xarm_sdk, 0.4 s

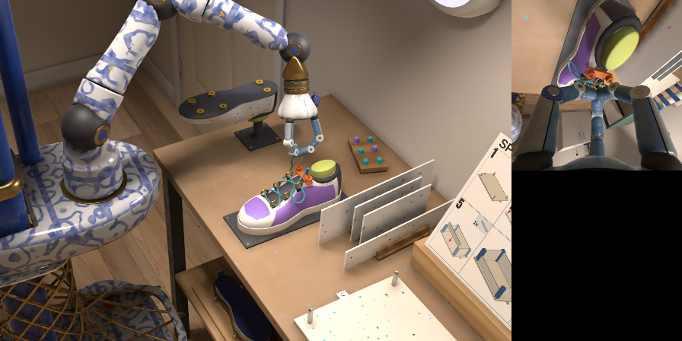R 507 -213 154, -12 -42 -90, 9 -91 41, 0, tips 0 -7 133, 6 3 133, -7 5 134. Base. Camera -218 -1453 1313, 34 69 -65, 90 -43 2
arm.set_servo_cartesian([507.1, -212.6, 153.6, 155.4, 8.5, 1.6])
arm.set_gripper_position(0)
arm.move_thumb(0.0, -7.2, 133.2)
arm.move_index(5.9, 3.2, 132.6)
arm.move_middle(-6.6, 5.0, 134.0)
base.move(0.0, 0.0, 0.0)

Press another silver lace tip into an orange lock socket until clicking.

arm.set_servo_cartesian([507.2, -212.5, 150.0, 155.4, 8.5, 1.6])
arm.set_gripper_position(2)
arm.move_thumb(0.0, -2.7, 130.8)
arm.move_index(1.6, 0.4, 129.6)
arm.move_middle(-1.5, 0.5, 129.8)
